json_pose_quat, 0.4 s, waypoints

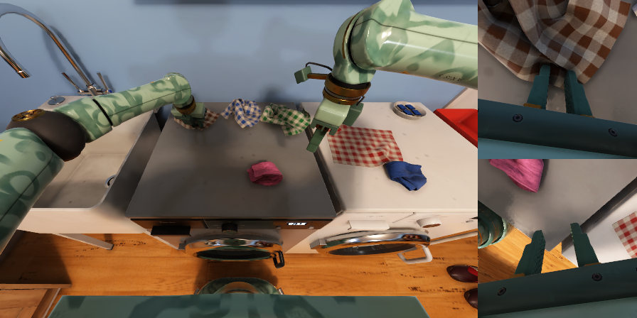R 448 -188 1016, 0 0 -100, 84 -55 0, 35. L 691 172 866, 34 -5 -94, -13 -99 1, 21. Base. Head 0 52. Camera 169 0 1297, 62 0 -78, 0 -100 0
{"right": {"position": [0.448, -0.188, 1.016], "rotation": [0.002, -0.880, -0.475, -0.001], "gripper": 0.035}, "left": {"position": [0.691, 0.172, 0.866], "rotation": [0.014, 0.982, -0.061, 0.176], "gripper": 0.021}, "base": [0.000, 0.000, 0.000], "head": [0.001, 0.902]}

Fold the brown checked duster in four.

{"left": {"position": [0.690, 0.172, 0.862], "rotation": [0.019, 0.983, -0.060, 0.172], "gripper": 0.014}, "head": [0.004, 0.902]}
